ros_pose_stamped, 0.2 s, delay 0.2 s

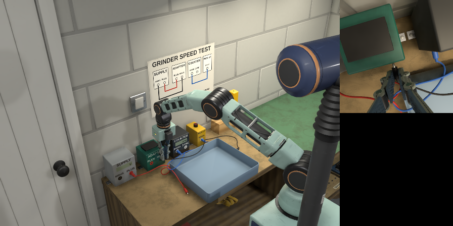R 689 105 81, 8 -1 -100, -1 -100 1, 12. Base. Camera -401 815 1045, 72 -50 -49, -59 -81 -5
pose: {position: {x: 0.6888, y: 0.1055, z: 0.0813}, orientation: {x: 0.999, y: -0.004, z: 0.039, w: 0.004}}
gripper: {position: 0.0117}
base: {forward: 0.0000, left: 0.0000, turn_left: 0.000}

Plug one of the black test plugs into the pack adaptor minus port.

pose: {position: {x: 0.6930, y: 0.1057, z: 0.0592}, orientation: {x: 0.999, y: -0.004, z: 0.040, w: 0.003}}
gripper: {position: 0.0000}
